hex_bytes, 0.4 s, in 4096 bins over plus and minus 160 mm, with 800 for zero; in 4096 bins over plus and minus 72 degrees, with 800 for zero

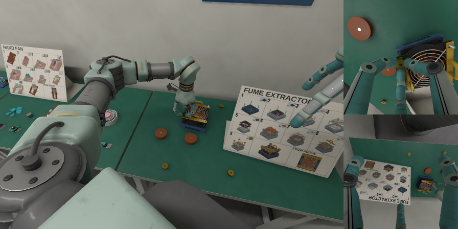R 305 213 217, 0 100 0, -79 0 62, 142, tips 0 -82 147, 71 41 147, -71 41 147. L 59 539 524, 0 100 0, 12 0 99, 15, tips 0 15 145, 14 -8 146, -13 -8 146. Base. Head 38 46. Camera 646, 0 72 69, 100 0 0

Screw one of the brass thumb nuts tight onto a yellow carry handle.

8008008008008008000008008008008008008008008008007FF7FA8017FF802DA1FFB8008008008008008007FB81B7FA800800800800800
